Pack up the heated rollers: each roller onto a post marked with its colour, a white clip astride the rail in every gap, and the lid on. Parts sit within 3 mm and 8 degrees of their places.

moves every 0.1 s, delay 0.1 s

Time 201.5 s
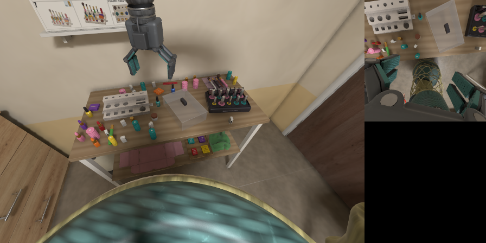C550 R476560352501600499598499482112e573463293

hold
B500500505
B500500518
R499500500 B500500535
B500500549
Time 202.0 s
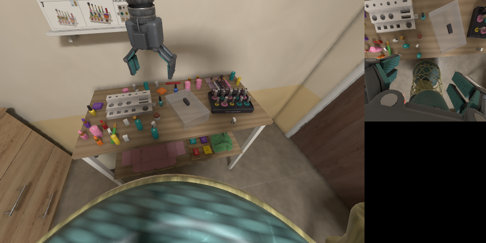C550 R476560352500600499598500482112e574463292

R498500500 B500500560
B500500565
R499500500 B500500564
B500500559
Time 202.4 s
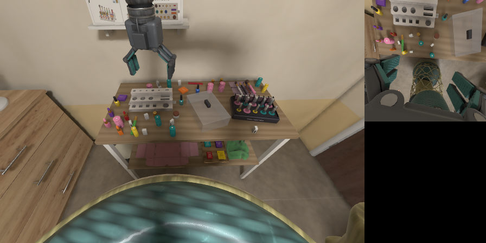C550 R476560352501600499598499482112e575463291

B500500548
B500500533
B500500516
R502499499
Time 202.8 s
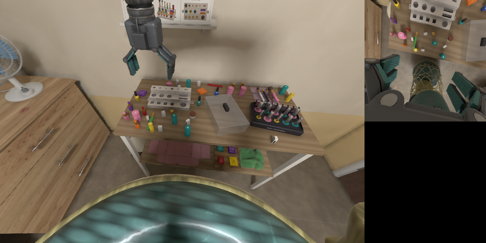C550 R476560352501600499598499482112e573463292

hold
R501500500
hold
hold
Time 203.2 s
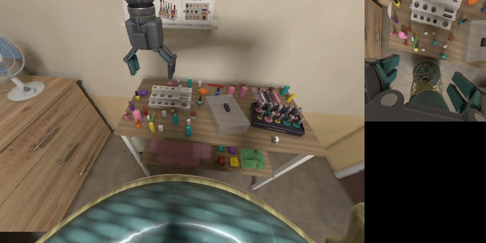C550 R476560352501600499598499482112e573463293

hold
R496511500500494500460
R493524501500487500460
R490535503500479500460e498518528
R488539503500472500460e499524534
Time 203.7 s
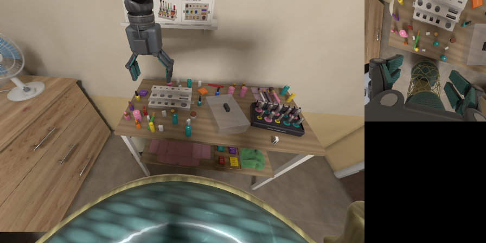C550 R475565352501600499600499491091e572465296

R489539502500468500467e499526535
R489536501500468500500e500525532
R490534501500468501500e500526531
R490533501501468501500e500527529
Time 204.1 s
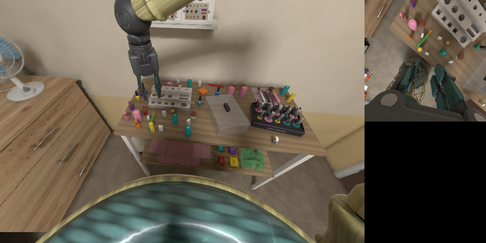C550 R470582353501600499593499536039e572476311

R491533501501469500500e499528528
R490534501500469500500e497529528
R489537502500468500500e495530528
R489539502501469500500e493531527
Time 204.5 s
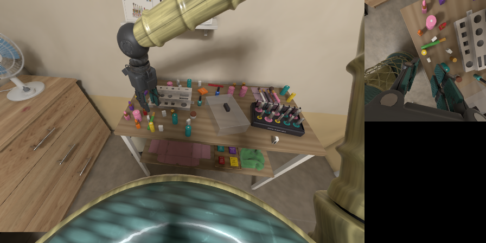C550 R466596354501600499566500576039e571489324

R491540501501475500500
R492539501500482500500
R494533501500490501500
R496524500e494513509
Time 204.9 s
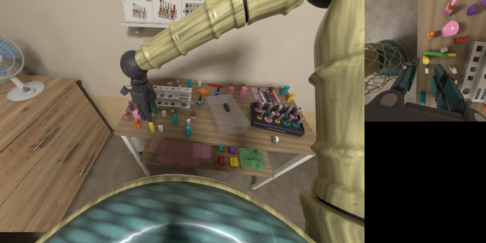C550 R462614355501600500532500595039e566501334

R499513500e497508505
R500506500
hold
hold
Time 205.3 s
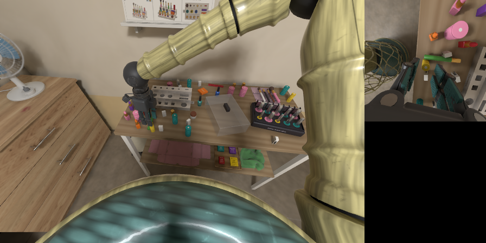C550 R461621355500600500529500596039e565505337

R500500500
hold
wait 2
R501510500
R501520501
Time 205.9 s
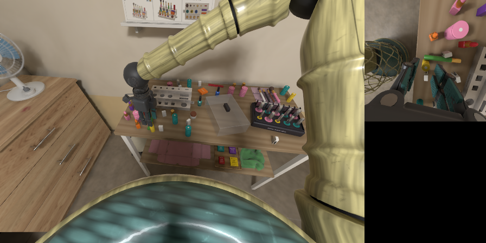C550 R461621355500600500530500596039e565505337

R501523501e494511507
R501518501e495509506
R500510499e497506504
hold
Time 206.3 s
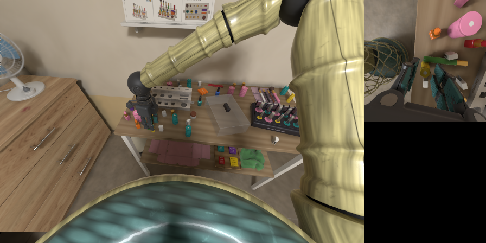C550 R461630355500600500530500595039e563509339

hold
hold
hold
R500500500500500500473
hold
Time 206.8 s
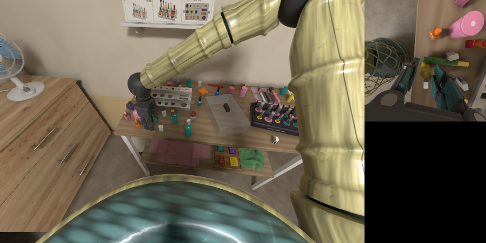C550 R461631355500600500530500596038e562509340

hold
hold
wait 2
R500498500
R500489500
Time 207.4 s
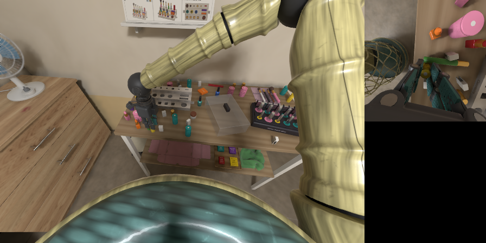C550 R461631355500600500530500595020e562509340

R500477500
R502463500e512485489
R508455500e519482486
R521455502e530482484
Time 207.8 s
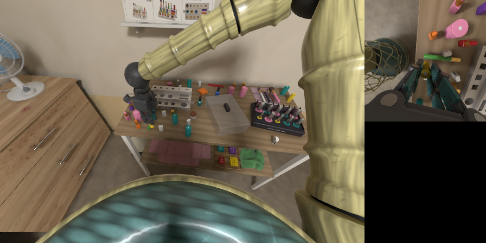C550 R462618355500600500530500596020e565505337

R534461503e539485483
R544473504e546491484
R551483506e549496484
R554492506e549500484
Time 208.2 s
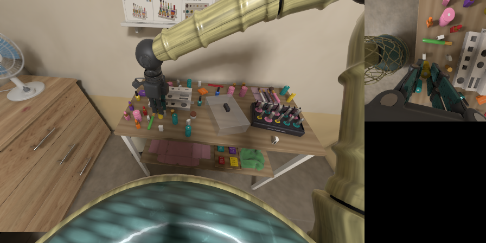C550 R478604357499600500530500596020e582498329

R555497506e548502483
R556500506e547504482
R556501505e547506480
R556500505e546508478
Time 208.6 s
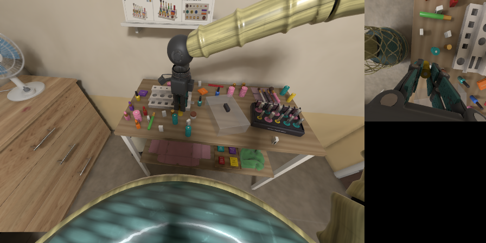C550 R502602359499600500530500596020e604499321

R555500505e545509477
R555500506e543509476
R555501506e541510475
R556500506e540512473
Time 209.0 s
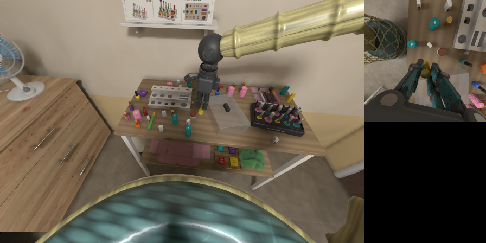C550 R526602361499600500529500596020e624503311

R556500505e538513472
R556500505e536514471
R555501506e534514471
R556500506e532515471
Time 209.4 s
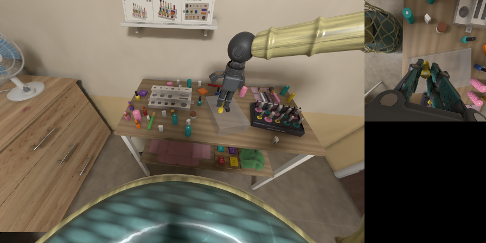C550 R550602363499600500529500596020e642508298

R555500506500500498500e530515471
R556500506e528516471
R556500506e526516471
R556500505e524516472
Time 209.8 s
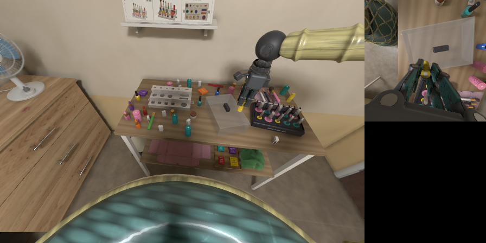C550 R574602366500600500529500596020e656516285

R555501505e522517473
R551501506e518515476
R545501505e514513480
R535502504
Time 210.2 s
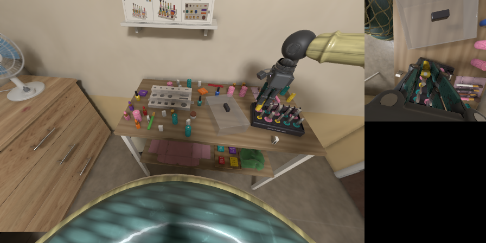C550 R597602368499600500529500596020e665523273

R526504503
R513505502
R503503501
R499501500
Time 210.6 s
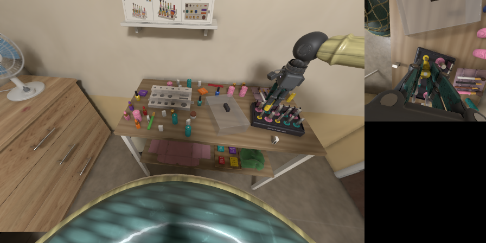C550 R606604369500600500529500596020e669526268

R499500500
hold
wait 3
R499499500
hold
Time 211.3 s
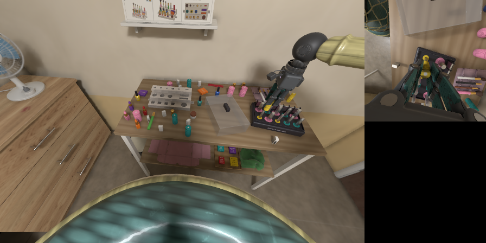C550 R606604369500600500529500596020e669526268

hold
R498504501500500501500
R497509502
R498512502
R499514501
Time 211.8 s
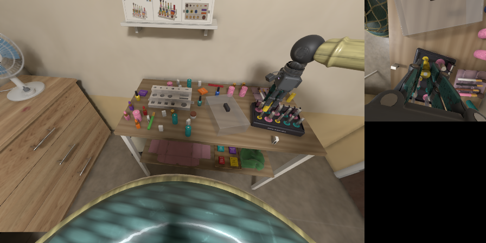C550 R605607369499600500529500596020e669527269

R499521500e503510504
R499527499
R500526500
R499519500
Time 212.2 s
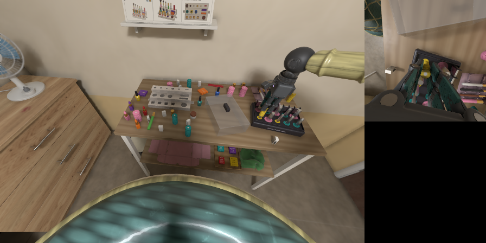C550 R605617369499600500530500596020e669530271

R499510499
hold
hold
R499500500500500500534
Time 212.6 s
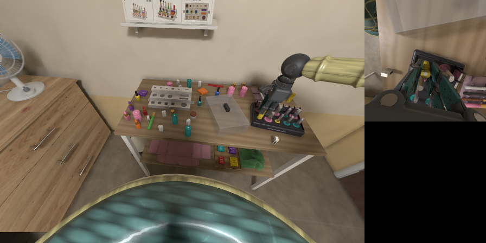C550 R605621369499600500530500596020e669532272

hold
hold
R500499500
R500497500
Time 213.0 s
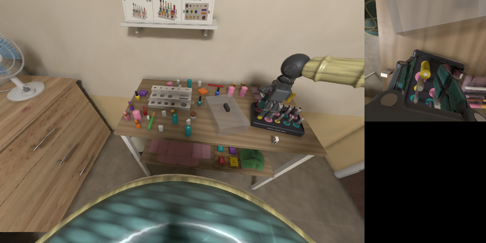C550 R605621369499600500530500596054e669532272

R500488501
R499480506
R497481524e490492516
R496487542e483493532
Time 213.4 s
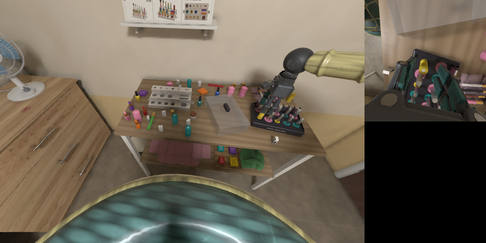C550 R605615372499600500529500596054e669530272

R496495552e477493541
R496498554e475495542
R496498554e474499543
R496499554501500499500e474501541
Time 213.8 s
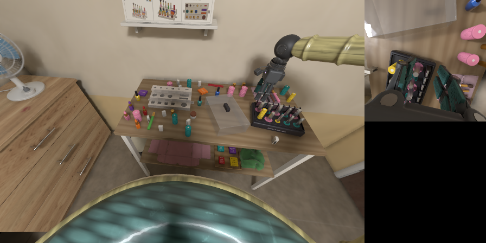C550 R604612394499600499529501596054e659527288

R496502554e472504541
R496504553e471507540
R497506549e473510537
R497509543e476511532
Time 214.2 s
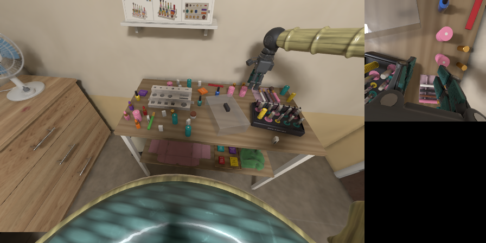C550 R602613417499600499529502596054e647529307

R498514530e483512523
R499516518e490511515
R500512508
R499505503
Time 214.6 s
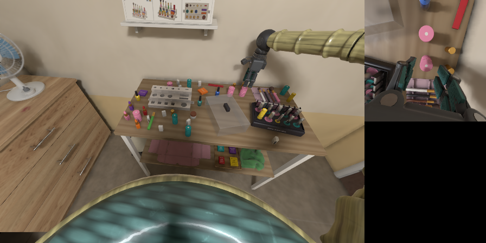C550 R602619429499600499530501596054e639534318

R498502500
R500501499
hold
hold
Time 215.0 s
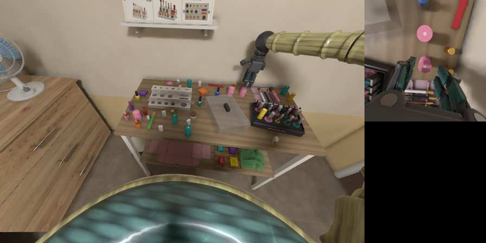C550 R602620429500600500530500596054e639535318

hold
R499507499
R499514499
R500518500
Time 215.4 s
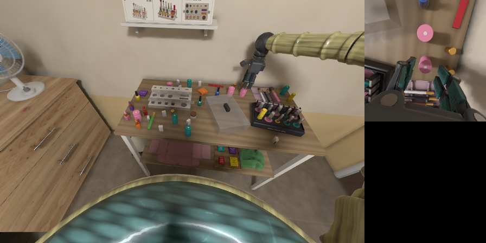C550 R602623429500600500530500596054e639535318

R500517500
R500514499
R499511500e501507502
R499506500e501506502
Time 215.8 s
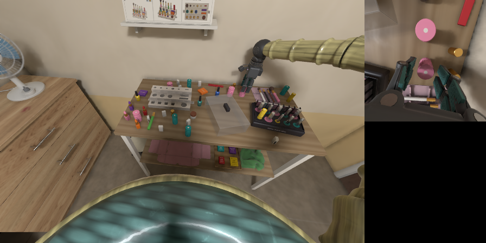C550 R602630429500600500530500596054e639538319

hold
hold
hold
R500500500
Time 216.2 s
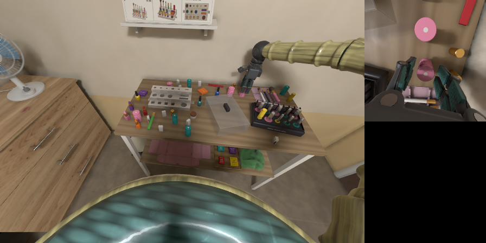C550 R602631429500600500530500596054e639539320

hold
hold
R500500500
hold
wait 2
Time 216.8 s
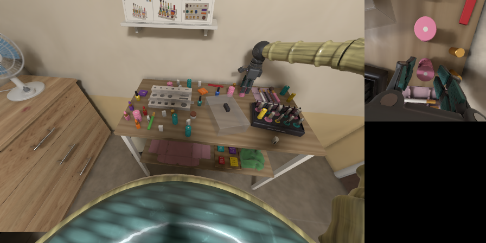C550 R602631429500600500530500596054e639539320

R499500500500500499472
hold
hold
R500499499
hold
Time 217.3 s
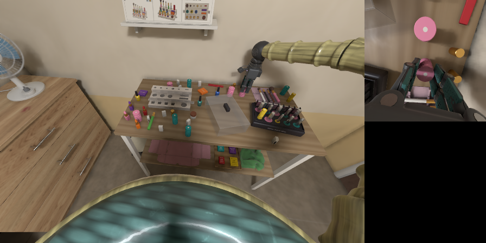C550 R602631429500600500530500596035e639539320

hold
hold
hold
R500494500
R500484500
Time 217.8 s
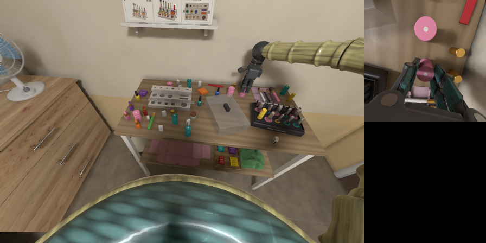C550 R602631429500600500530500596035e639539320

R499471499
R499459497e502484491
R501453489e508481483
R504457477e514480476
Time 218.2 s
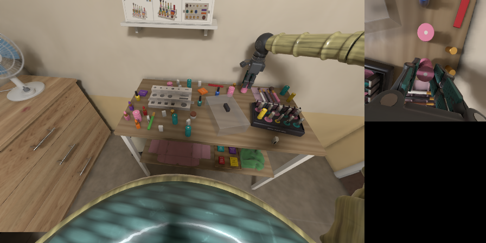C550 R602619428500600500530500596035e640534317

R506464465
R508474456
R508485451
R509493448498500501500e529497459
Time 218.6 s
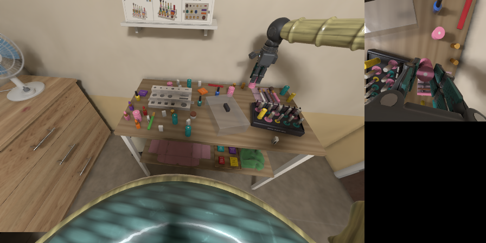C550 R604604415501600501529499596035e648525304

R509498450e529503460
R509501454e525503463
R507502461e519503469
R504504470
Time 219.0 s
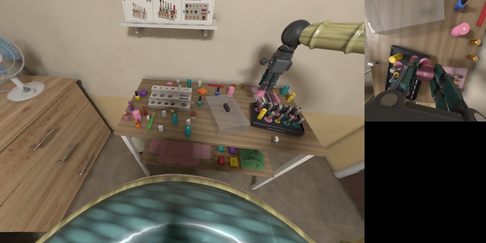C550 R608602393500600500529500596035e659524286

R502505481
R501505492
R500503498
hold
